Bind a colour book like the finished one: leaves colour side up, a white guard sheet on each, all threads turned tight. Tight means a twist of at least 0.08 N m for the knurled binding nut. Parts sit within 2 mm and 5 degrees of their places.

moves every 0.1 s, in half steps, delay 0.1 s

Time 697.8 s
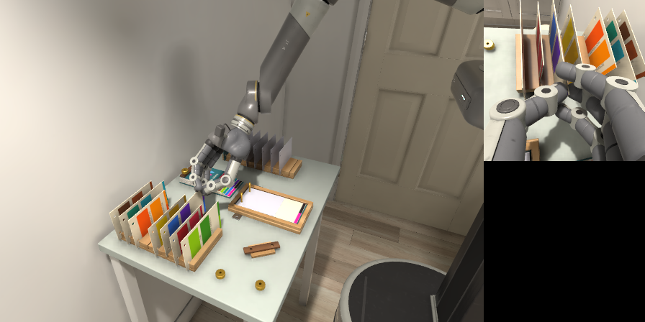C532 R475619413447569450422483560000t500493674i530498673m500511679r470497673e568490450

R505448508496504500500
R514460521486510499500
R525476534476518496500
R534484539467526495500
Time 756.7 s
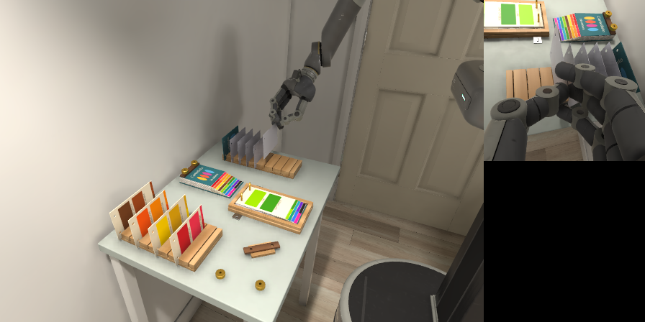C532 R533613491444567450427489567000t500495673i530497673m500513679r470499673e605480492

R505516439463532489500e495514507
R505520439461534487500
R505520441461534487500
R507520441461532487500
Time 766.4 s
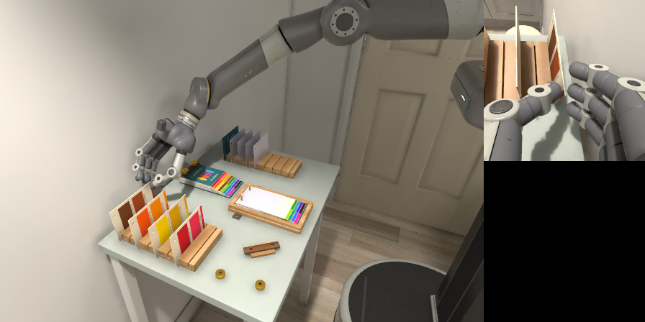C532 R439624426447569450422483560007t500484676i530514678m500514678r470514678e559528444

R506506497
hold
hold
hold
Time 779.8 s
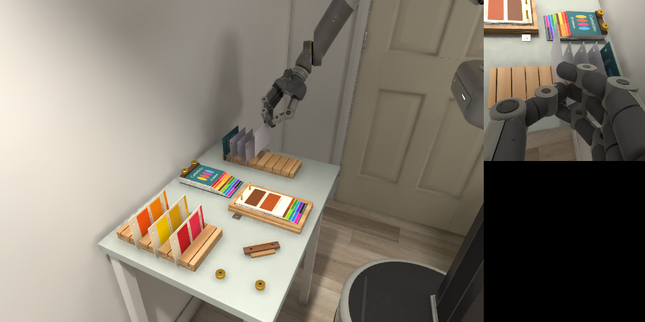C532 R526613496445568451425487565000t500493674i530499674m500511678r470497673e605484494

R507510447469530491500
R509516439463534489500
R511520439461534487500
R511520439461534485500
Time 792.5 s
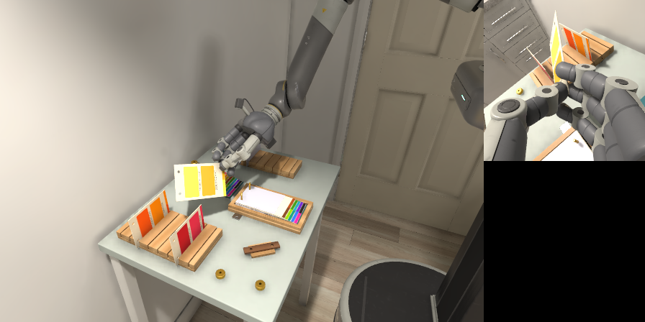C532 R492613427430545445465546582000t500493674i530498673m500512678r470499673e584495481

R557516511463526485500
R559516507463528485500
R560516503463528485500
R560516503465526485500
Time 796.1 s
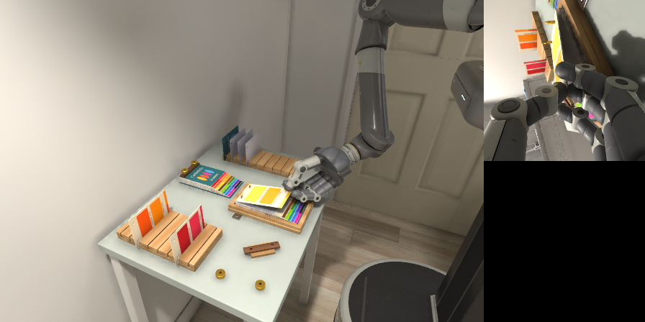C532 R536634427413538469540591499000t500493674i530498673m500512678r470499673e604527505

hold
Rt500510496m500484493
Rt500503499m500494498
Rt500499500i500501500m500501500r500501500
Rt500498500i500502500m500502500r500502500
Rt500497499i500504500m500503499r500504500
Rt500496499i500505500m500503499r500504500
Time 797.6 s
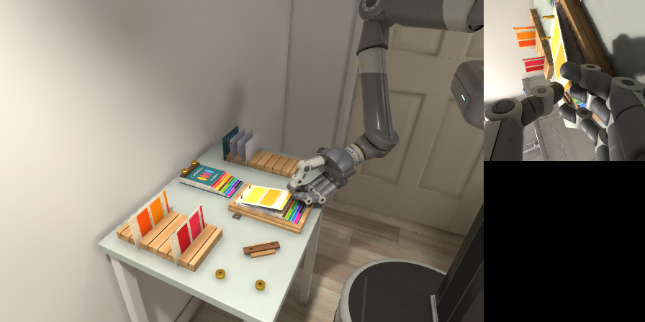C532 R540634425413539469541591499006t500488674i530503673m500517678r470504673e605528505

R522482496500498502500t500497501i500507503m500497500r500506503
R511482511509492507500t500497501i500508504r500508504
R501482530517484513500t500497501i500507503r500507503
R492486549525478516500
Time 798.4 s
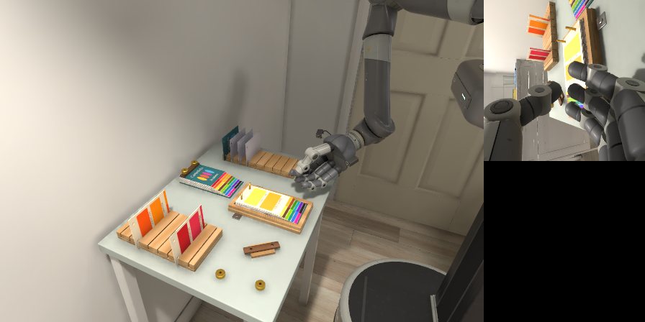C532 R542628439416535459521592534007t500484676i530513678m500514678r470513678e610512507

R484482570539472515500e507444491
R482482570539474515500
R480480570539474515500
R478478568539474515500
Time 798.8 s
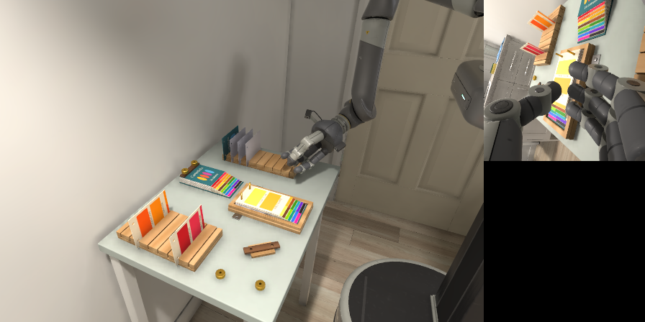C532 R539624454421539453501578563007t500484676i530514678m500514678r470514678e611500505

R478478566539474513500
R478476566539474513500
R476476566539474513500
R476476564539472513500
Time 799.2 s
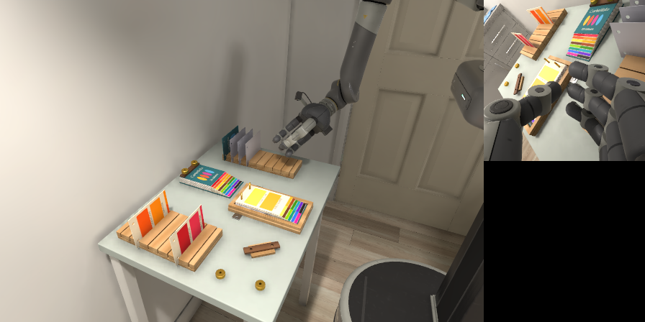C532 R534619469427546450479555581007t500484676i530514678m500514678r470514678e610491501

R475476562539472513500
R473478563539472511500
R471482561539472511500
R471484559537470513500
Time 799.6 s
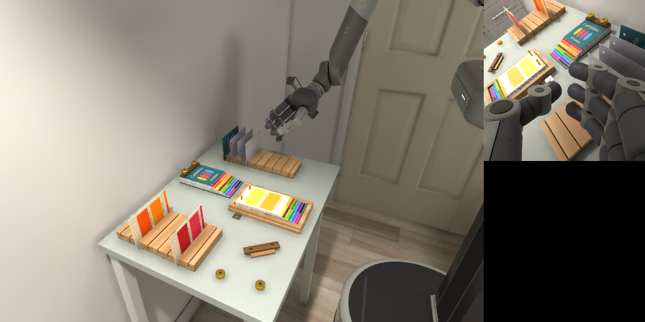C532 R529615482432554450459530586007t500484676i530514678m500514678r470514678e609486498

R471486557537468513500
R471494555537468511500
R470502551535466509500
R471514541529468509500
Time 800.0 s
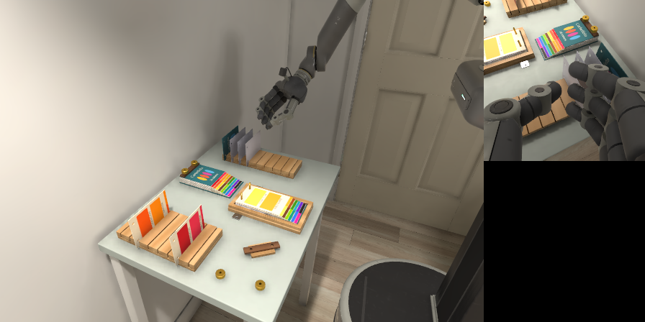C532 R522612496440564451435498576007t500484676i530514678m500514678r470514678e604486495

R475526534523474508500
R484532522514482505500
R491532509508490503500
R498522502
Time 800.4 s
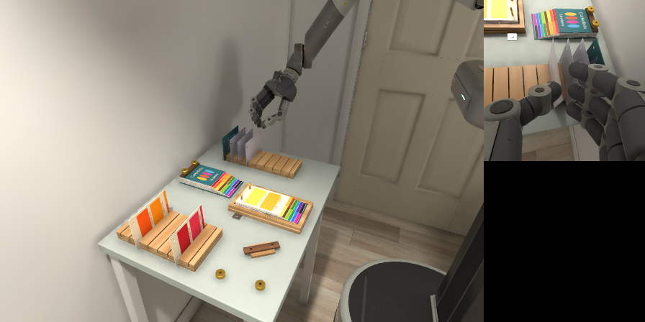C532 R518617502446568450423485562007t500484676i530514678m500514678r470514678e601493496

R500506502502500500500
hold
hold
R500510498
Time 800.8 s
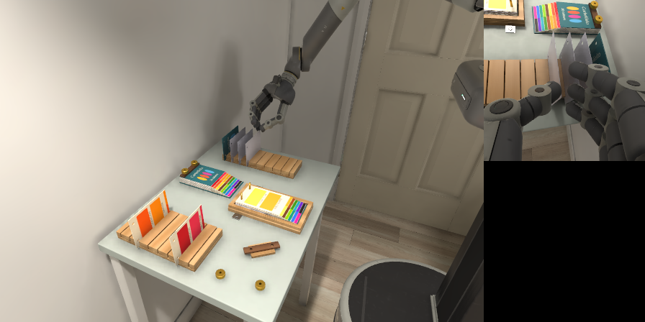C532 R518620503447569451422483560007t500484676i530514678m500514678r470514678e600495496

R502520500
R502522500
R502516500
R506514495
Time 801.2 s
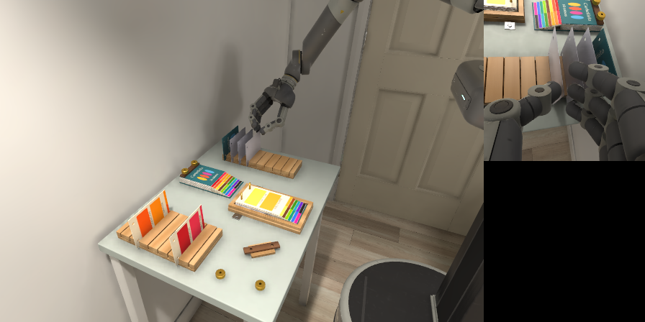C532 R518624503447569450422483560007t500484676i530514678m500514678r470514678e600498497

R508512495
R506506497
hold
hold
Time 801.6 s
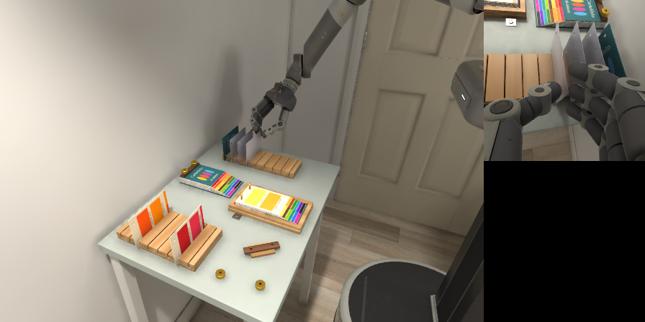C532 R519626502447569451422483561007t500484676i530514678m500514678r470514678e601499498

hold
Rt500504500i500497500m500496500r500497500
Rt500505500i500496500r500496500
Rm500495500
Rt500505500i500496500m500495500r500496500
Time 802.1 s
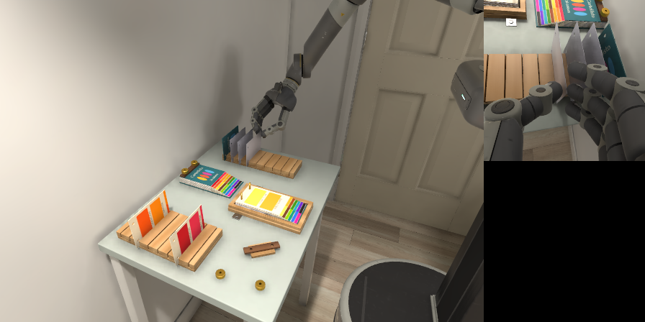C532 R519626502447569451422483560002t500486676i530512678m500512678r470512678e601499498

Ri500496500r500496500
Rt500507497i500498499m500497498r500498499
Rt500514492i500495497m500492496r500495497
R500496500t500520489i500492496m500489494r500492496
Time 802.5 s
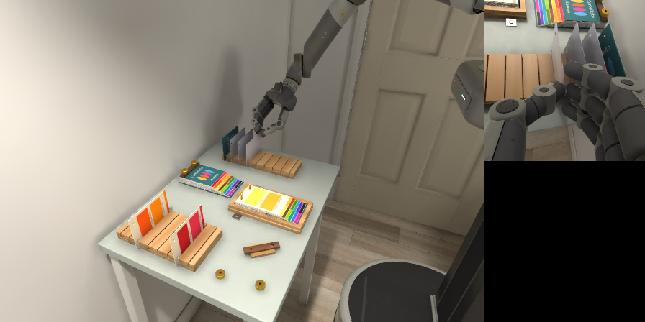C532 R519626502447569451422483560000t500490676i530507677m500510678r470507677e601498498

R500488500t500517491m500488495
R500476500i500495498m500485494r500495498
R500466500i500497499m500483493
R500452500m500482493
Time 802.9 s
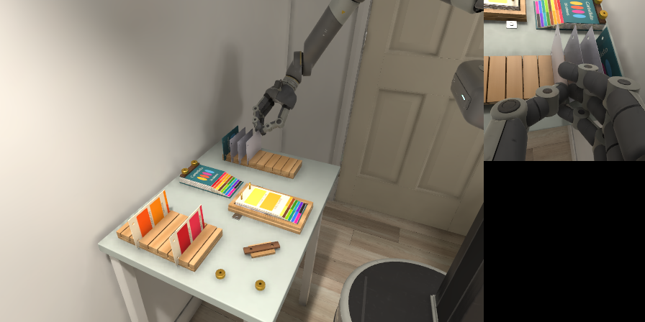C532 R519622502447569451422483561000t500495673i530500674m500513678r470500674e601495497

R500444498498502500500r500499500
R504462482492510497500
R507488465481518494500
R512508449471526493500
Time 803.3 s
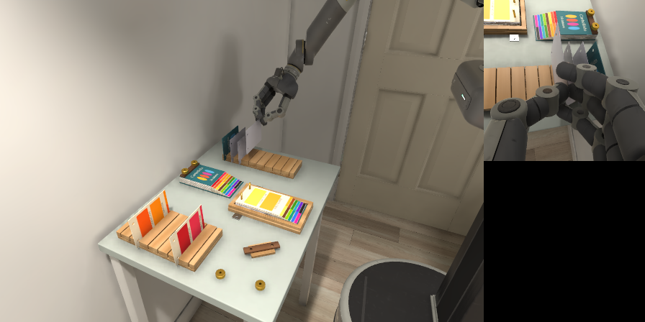C532 R520613499445567451425487565000t500495673i530499673m500512678r470499674e603487495

R513514441465532491500
R516518436463534487500e503508506
R516518436461532487500e501512506
R514520436459532488500e503520512
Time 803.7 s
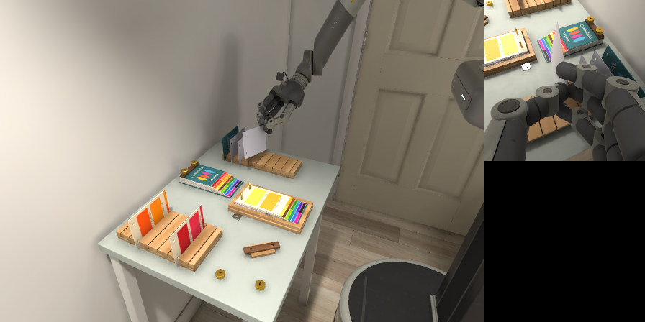C532 R522616486438559448444512582000t500495673i530499673m500512678r470499674e605489496

R517520438459532486500e505522514
R517520438459530486500t500513494m500481492
R516518436459528488500
R516518436459528488500
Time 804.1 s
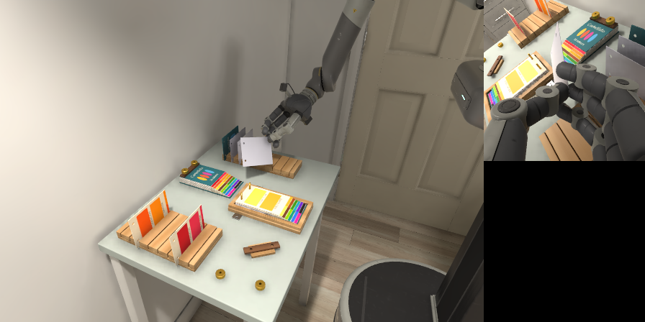C532 R526620472431549447467544584000t500494674i530499673m500512678r470499674e606494500

R517518438459530486500
R517516438459528486500
R517514438459528486500
R515512438459528486500
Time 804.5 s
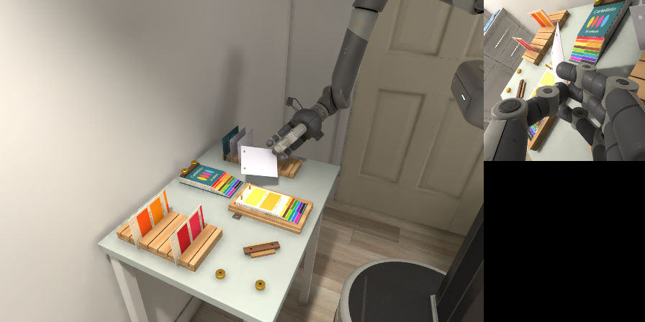C532 R529623458424540449490571570000t500495674i530499673m500512678r470499674e607502503

R517512438459528486500
R515510438459530486500
R515508438458530484500i500499500m500480492r500499500
R514508436460530483500
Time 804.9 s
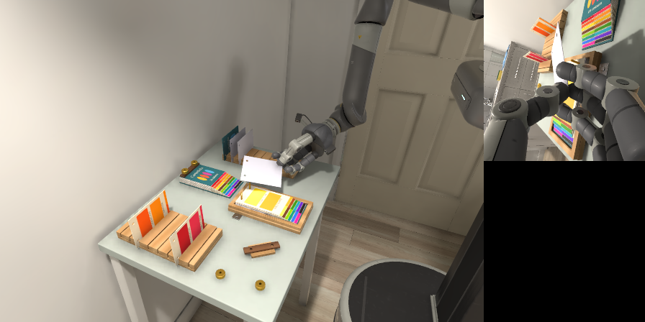C532 R532626445417533456513589543000t500495674i530499673m500512678r470499674e607511505

R515506438463530485500
R513506445467526485500
R510508451471524487500m500479491
R507510463479518490500
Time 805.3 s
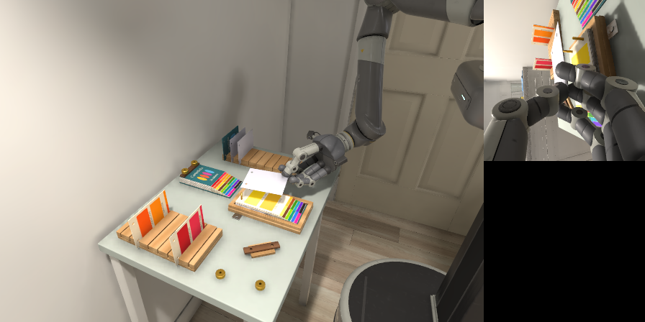C532 R535627432412533465530595512000t500494674i530498673m500512679r470498674e606521506

R506512475485512493500
R503508488
hold
hold
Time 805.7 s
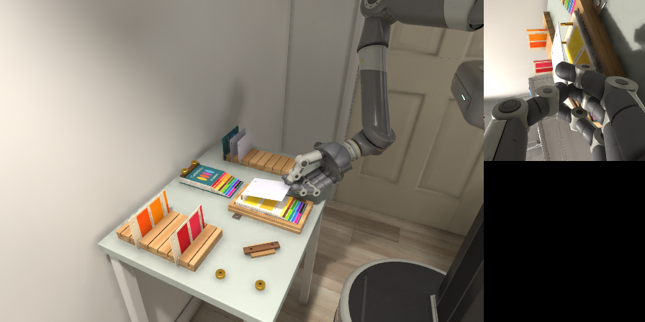C532 R536629428411533469535594501000t500494674i530498673m500512679r470498674e606526506

hold
R492500505502502498500
R485502509e498496498
R483504510502502498500
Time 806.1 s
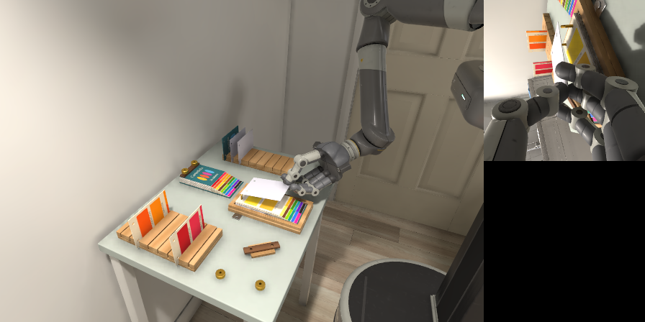C532 R534629428411534470535594502000t500494674i530498673m500512679r470498674e605525505

R487506507
R490508505502500500500t500513494m500478490
R494512503
R500512502
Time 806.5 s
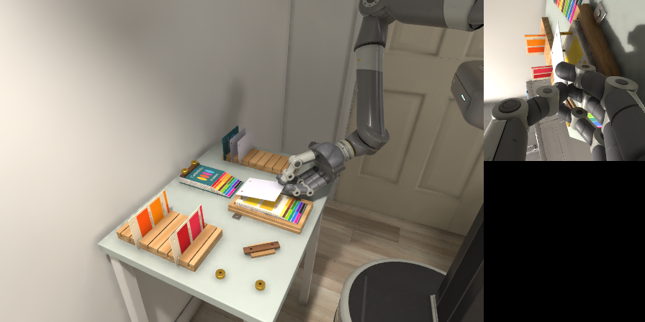C532 R531632430411535471536593502000t500494674i530498673m500512679r470498674e604525505

R502512500
R500508500498500496500
R498504498495500492500
R498504500495500490500
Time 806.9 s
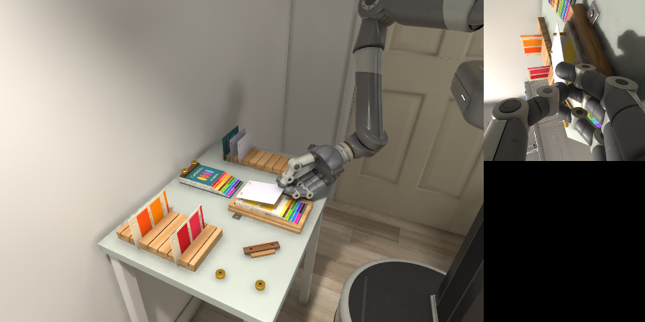C532 R531633430412537470538592501000t500494674i530498673m500512679r470498674e603526504

R496504500497500490500
R496502500497500494500
R498500498498500496500
hold
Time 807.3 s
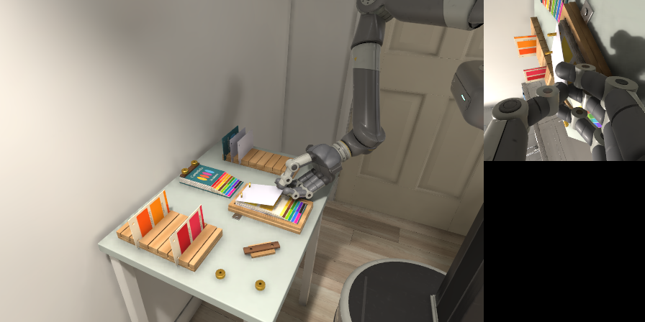C532 R531634430414541469543590499000t500494674i530498673m500512679r470498673e601523503

hold
Ri500499500m500477489r500499500
hold
Rt500509496m500482492
Rt500503499i500501500m500494498r500501500
Rt500499500m500501500
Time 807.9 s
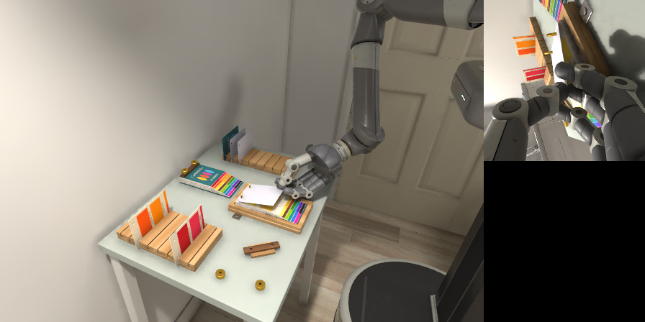C532 R531634430414541469543590499000t500494675i530497673m500512679r470497674e601522503

Rt500498500i500503500m500502500r500503500
Rt500497499i500504500m500503499r500504500
Rt500496499i500505500m500503499r500505500
Rt500492500i500510502m500504499r500510502
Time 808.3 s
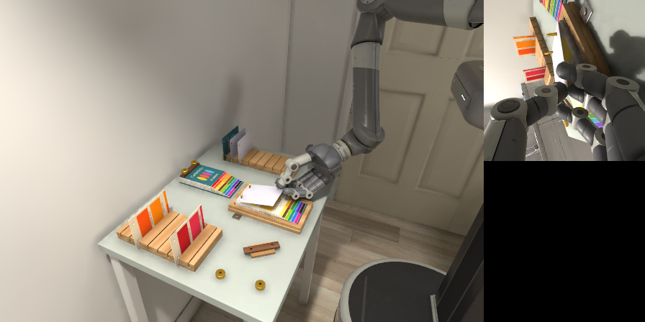C532 R531634430414541469543590499000t500492674i530500673m500515679r470500673e601522503

Rt500493501i500510504m500502500r500510504
R502500500i500509504r500509504
R510500495i500506503r500506503
R517500490
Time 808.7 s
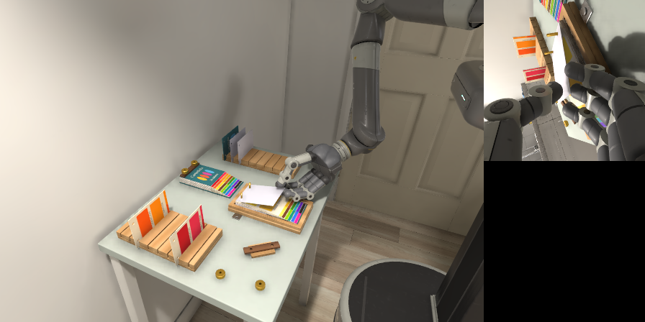C532 R531634430414541469543590499009t500485675i530510676m500517678r470510677e601522503

R527500488t500499501i500502501
R531498485i500502500m500499500r500501500
R529490487m500496500r500501500
R521482490500498502500i500501500e511494511
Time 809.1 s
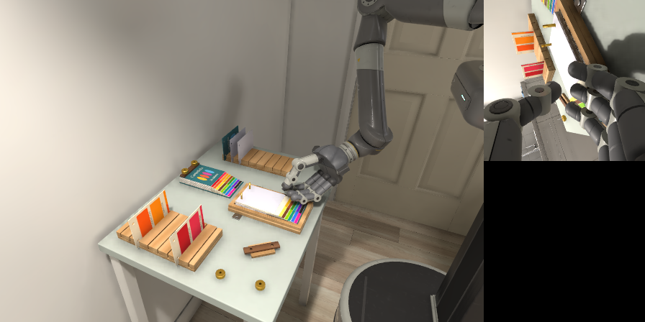C532 R537634427414541469543590499010t500484676i530513678m500517678r470513678e603524504

R496476496507492505500e502476502
R468472501515482507500e487458487
R444474503523472512500
R432476500527466516500
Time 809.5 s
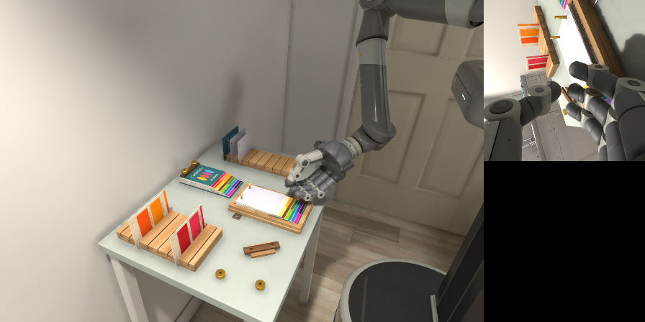C532 R534628426415540464539592510007t500484676i530514678m500514678r470514678e601516502

R428478498529466515500
R428482498531466515500
R430484498534466517500
R429484496534466517500
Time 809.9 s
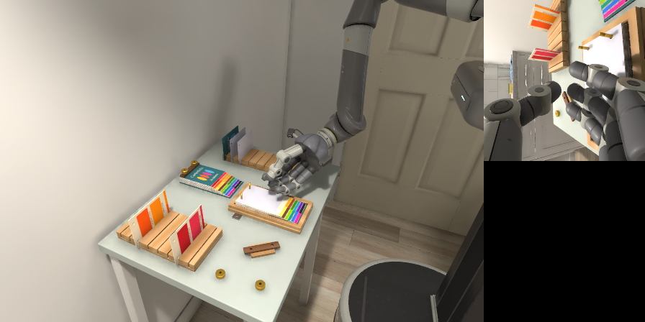C532 R518624426422539452521589540007t500484676i530514678m500514678r470514678e592506494

R429486496534468517500e469474465
R431488494534468517500e471480466
R431488494534468517500
R431488492536470517500
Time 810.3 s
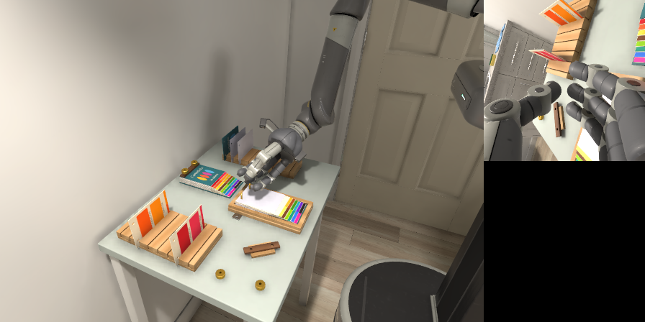C532 R503621424430543443496577564007t500484676i530514678m500514678r470514678e585501485

R433490490536470517500
R433492490536470517500
R433492490536472517500
R431490488536472519500
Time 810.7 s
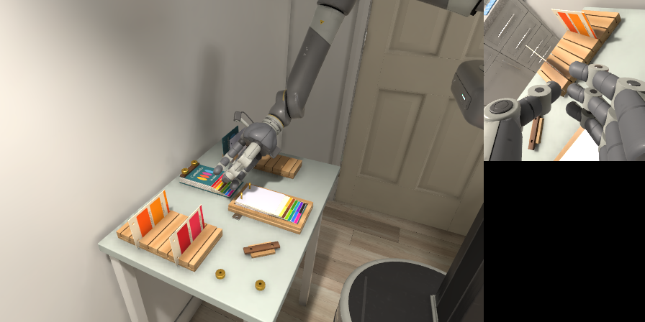C532 R490620422437549440473558577007t500484676i530514678m500514678r470514678e579499478

R431492488536472519500
R433494488538472519500
R433494488538472519500
R433494488536472519500
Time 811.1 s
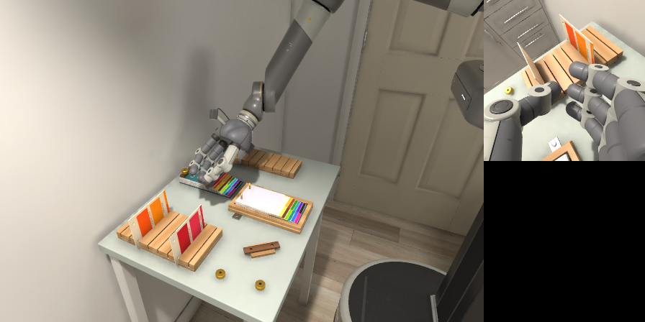C532 R473618420443558442446527580007t500484676i530514678m500514678r470514678e570499463

R431496486536474519500
R431500486536474519500
R437502488532476517500
R447504491527480514500
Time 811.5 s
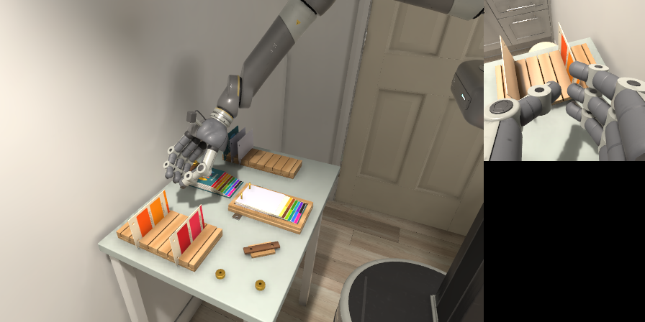C532 R459618417446565446430501571007t500484676i530514678m500514678r470514678e565502453

R461508495521486510500
R474510496513490509500
R488508497
R496502500502500502500
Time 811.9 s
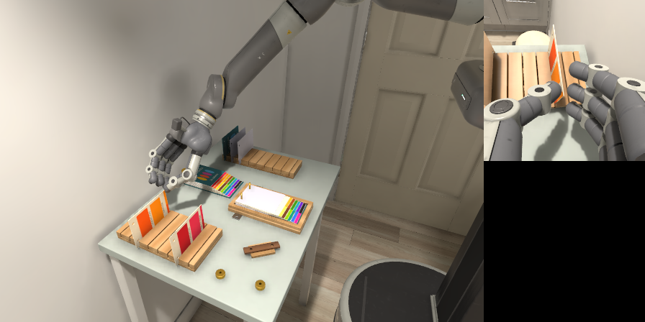C532 R450620415447568450421483560007t500484676i530514678m500514678r470514678e561508446

hold
hold
R500510500
R500520500
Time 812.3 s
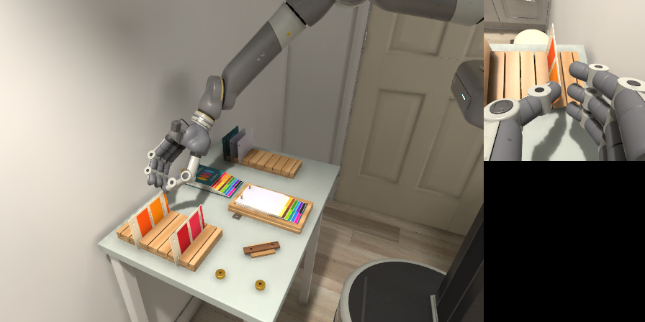C532 R449620416447569450422482560007t500484676i530514678m500514678r470514678e561509446

R502524500
R504518500
R506512497
R508510495
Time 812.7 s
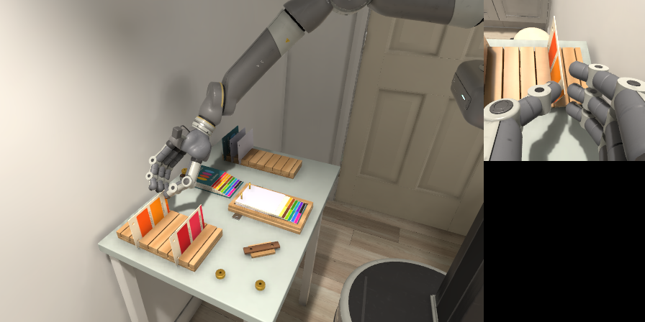C532 R450624415447569450422483560007t500484676i530514678m500514678r470514678e561512446

R506508497
hold
hold
hold
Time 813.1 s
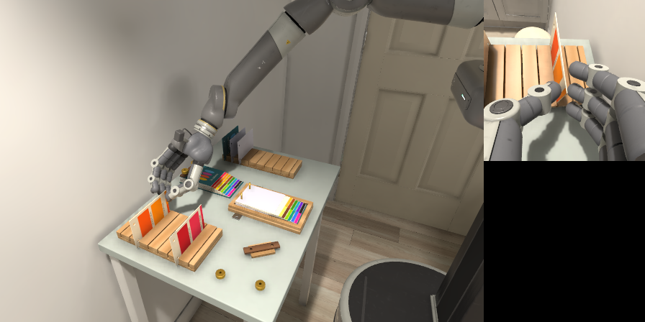C532 R451626415447569450422483560007t500484676i530514678m500514678r470514678e561512447

Rt500501500m500499500r500499500
Rt500505500i500495500m500495500r500495500
hold
Rt500505500m500494500r500495500
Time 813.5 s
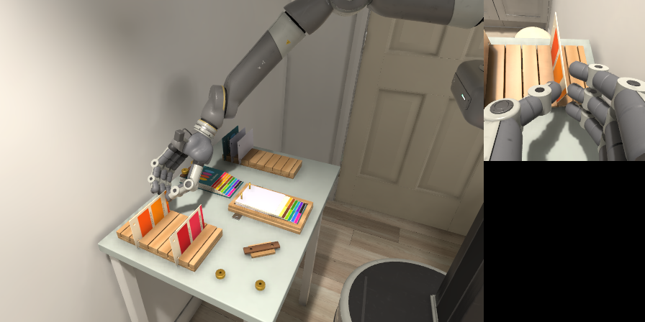C532 R451626415447569450422483560005t500485676i530514678m500513678r470513678e561512447

Rt500502500m500499500r500499500
Rt500508496i500497498m500495497r500497498
Rt500515492i500493497m500491496r500493497
R500496500t500520489i500491496m500488495r500490496
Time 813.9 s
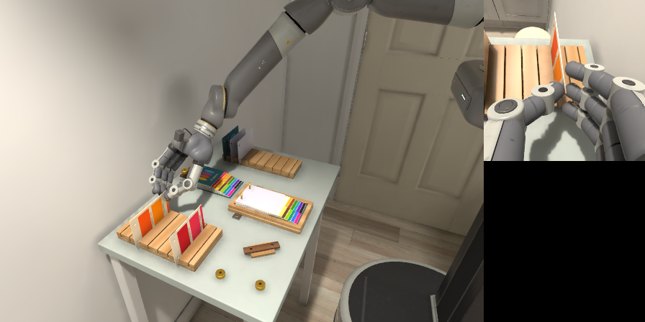C532 R451626415447569450422483560000t500489675i530508677m500510678r470508677e561512447

R500490500m500487495r500493497
R500480500t500516492i500495498m500485494r500495498
R500470500m500483493
R500456502
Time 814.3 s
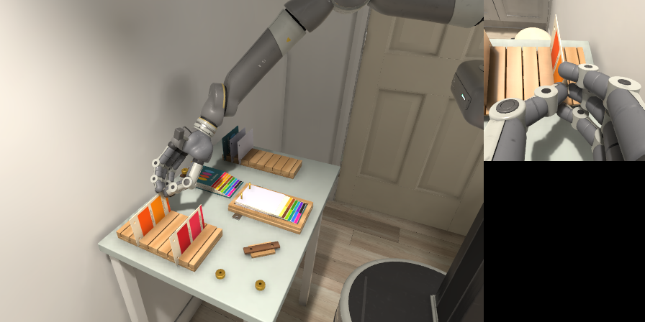C532 R451624415447569450422483560000t500493674i530501674m500512679r470500674e561510447

R502446502
R510452505494504497500m500482493
R527474512485510493500
R546496520477518492500
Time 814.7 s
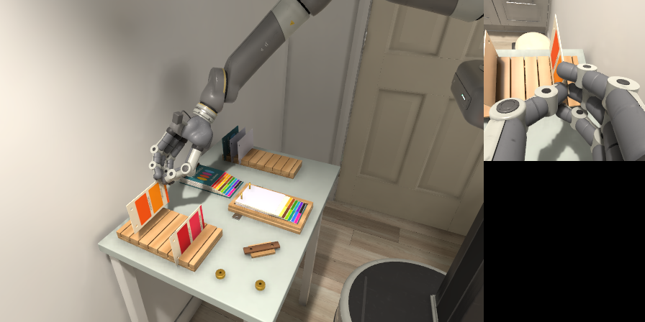C532 R453613416446568450423486562000t500493674i530499673m500512679r470498674e564500449

R561506527467524489500
R569508528463526485500e532492571
R569510526463526485500e532496565
R568512520463526485500
